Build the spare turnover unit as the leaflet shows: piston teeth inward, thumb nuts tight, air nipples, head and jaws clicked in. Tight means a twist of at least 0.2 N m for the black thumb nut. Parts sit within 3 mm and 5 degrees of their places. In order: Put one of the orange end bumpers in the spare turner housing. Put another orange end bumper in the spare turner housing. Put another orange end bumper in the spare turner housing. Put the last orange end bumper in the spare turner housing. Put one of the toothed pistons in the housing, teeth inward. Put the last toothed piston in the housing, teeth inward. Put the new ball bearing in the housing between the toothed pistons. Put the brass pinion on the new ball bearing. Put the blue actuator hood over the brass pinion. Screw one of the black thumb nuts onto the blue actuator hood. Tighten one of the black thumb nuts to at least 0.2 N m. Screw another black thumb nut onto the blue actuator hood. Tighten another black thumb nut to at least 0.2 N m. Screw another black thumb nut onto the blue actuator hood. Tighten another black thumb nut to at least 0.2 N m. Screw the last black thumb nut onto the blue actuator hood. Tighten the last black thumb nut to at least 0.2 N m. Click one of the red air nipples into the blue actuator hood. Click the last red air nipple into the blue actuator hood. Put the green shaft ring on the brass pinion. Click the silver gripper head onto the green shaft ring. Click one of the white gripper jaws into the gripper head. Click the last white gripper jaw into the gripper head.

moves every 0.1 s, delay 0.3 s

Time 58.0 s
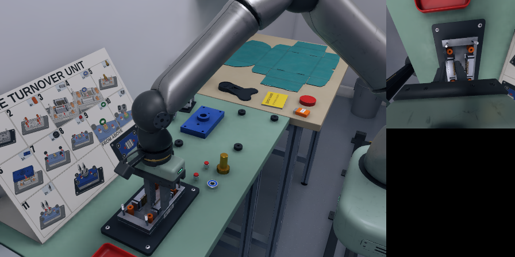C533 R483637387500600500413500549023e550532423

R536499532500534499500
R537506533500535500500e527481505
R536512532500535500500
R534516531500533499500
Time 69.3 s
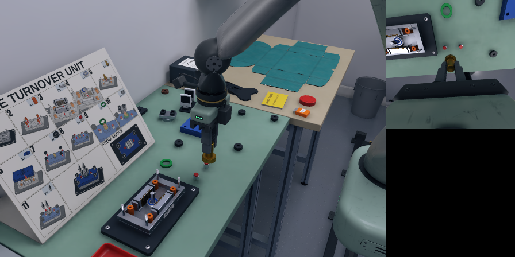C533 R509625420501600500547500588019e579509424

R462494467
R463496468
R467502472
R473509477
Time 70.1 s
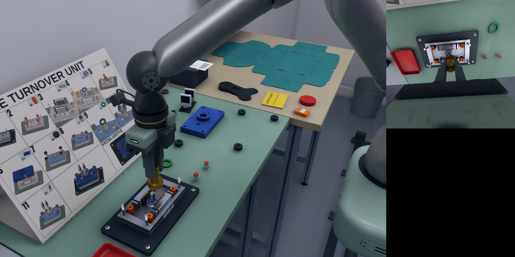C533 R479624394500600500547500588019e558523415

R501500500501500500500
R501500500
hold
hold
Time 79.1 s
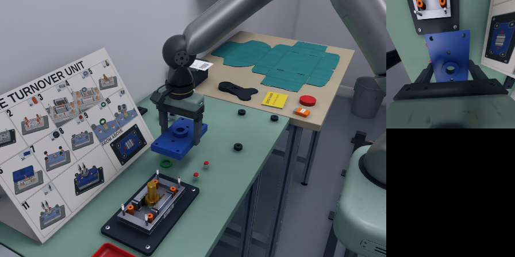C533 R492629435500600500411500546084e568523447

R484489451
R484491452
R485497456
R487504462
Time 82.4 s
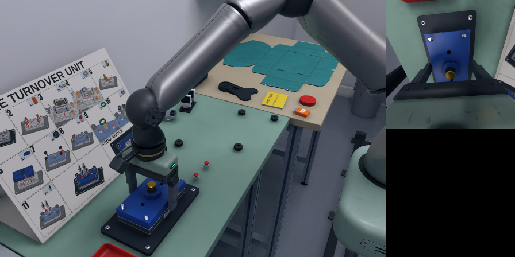C533 R479641394500600500412500547096e548535427

R500492500
R500483501
R501471505e511488506
R502464511500499500500
R505470526500498500500
R508484539500497500460
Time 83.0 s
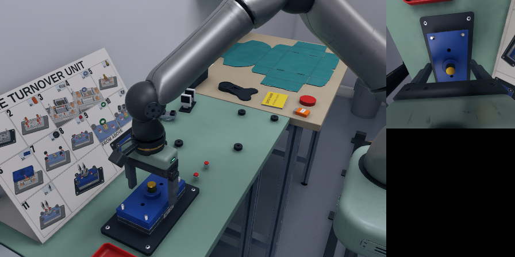C533 R479636394500600500412500547096e549533427

R509499546500496500460
R510510547500496500463
R509515547500497500500
R509516547500497500500
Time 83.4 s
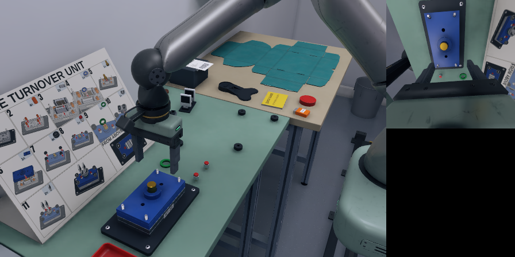C533 R481625407500600500410500544066e557527433

R510516547500496500500
R509516547500496500500
R509516547501497500500
R509516546501497500500
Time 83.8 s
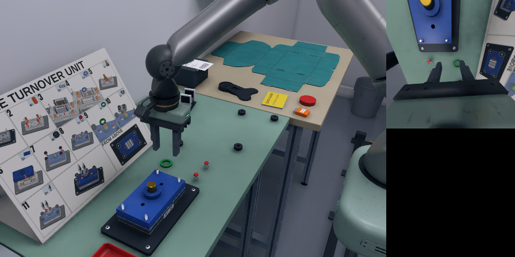C533 R484631425500600500408500540044e561527443

R509514542500497500500
R507512537500497500500
R505510526e504508516
R503507515500499500500
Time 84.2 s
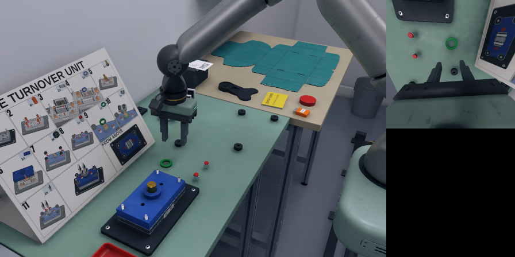C533 R489639449500600500406500534044e564529453

R501503507
hold
hold
hold
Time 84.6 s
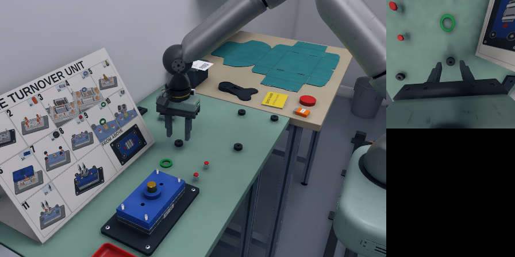C533 R490643459500600500405500532044e565533460

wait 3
R500507499
R500514499
R500516499
R500512500
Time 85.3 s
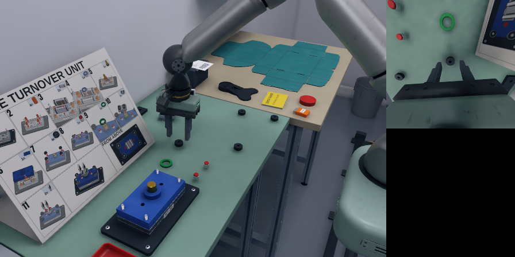C533 R490643459499600500405500532044e565533460

R501507500
hold
R500500500
R500500500500500500460
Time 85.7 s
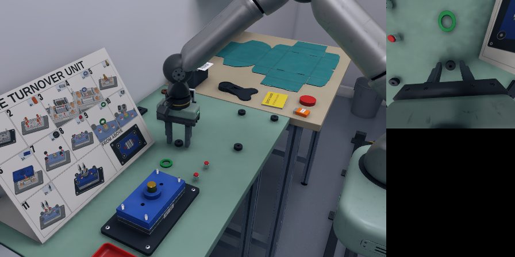C533 R490649458500600500405500531044e563536461

R500500500500500500460
R500500500500500500460
R500500500500500500490
R500500500500500500490
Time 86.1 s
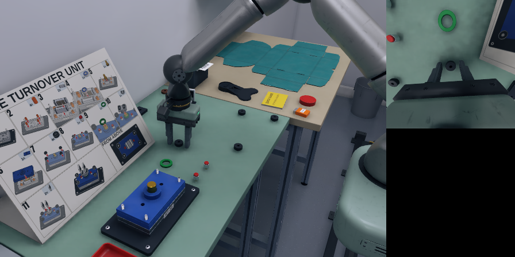C533 R491649458500600500405500531027e563536461

R500500500500500500490
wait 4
R500492499
R499482497500498500500
R498471488500490500500
R496466477500482500500
R494470464500473500500
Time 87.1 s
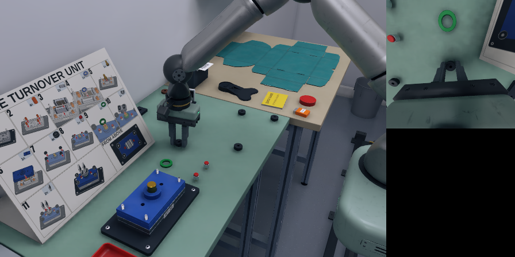C533 R490648458500600500405500531024e563535460

R492479454500465500500
R491486450500461499500
R491490448500460500500
R491492448500461500500
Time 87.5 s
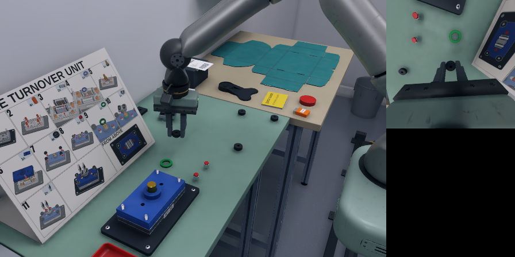C533 R489635448499600500400499506024e566529457

R491492448500461500500
R490491448500460500500
R491491448500460500500e483512490
R491492448499461500500
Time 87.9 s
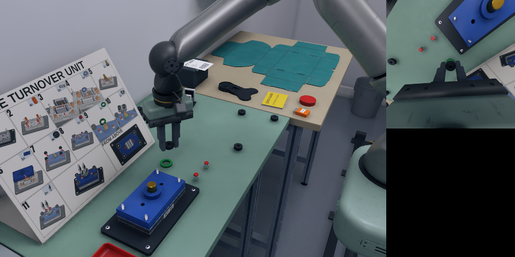C533 R485630426500600500415500448024e562530452

R491492449499461500500
R491493448500460500500
R491497448500461500500
R492507455500466500500
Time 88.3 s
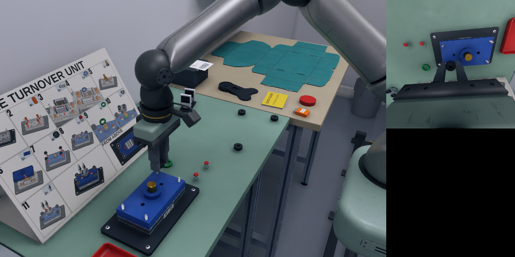C533 R482626403500600500460500408024e554535446

R494516465500472501500
R497517479499484501500
R499514491499494500500
R500508499
